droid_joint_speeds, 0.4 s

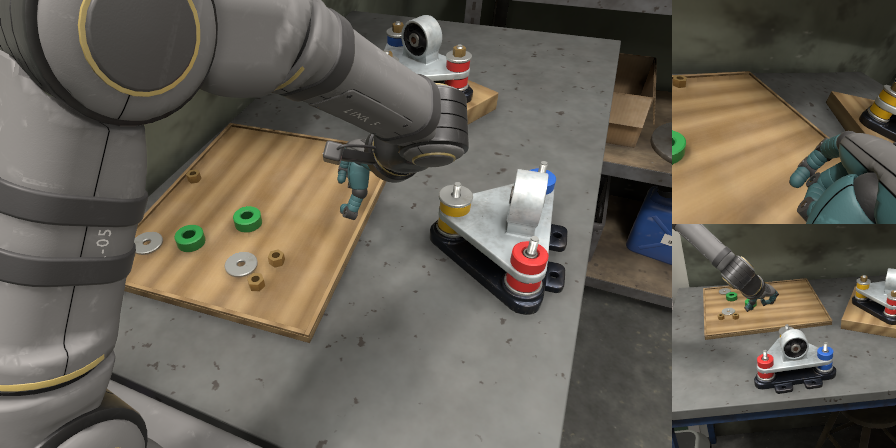R joints 9 25 -13 106 61 57 -80, 486 -10 81, -18 36 -91, 88 47 1, 32, tips 13 8 91, 13 70 92, 5 36 62. Torso joints 530. Base. Camera 12 -246 516, 66 34 -67, 41 -91 -6

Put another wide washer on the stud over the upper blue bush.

[-0.28, -0.30, 0.26, 0.56, 0.24, -0.43, -0.09, 0.60, 0.000, 0.000, 0.000, 0.000, 0.000, 0.000, 0.000, 0.000, 0.000, 0.000, 0.000, 0.000, 0.000]
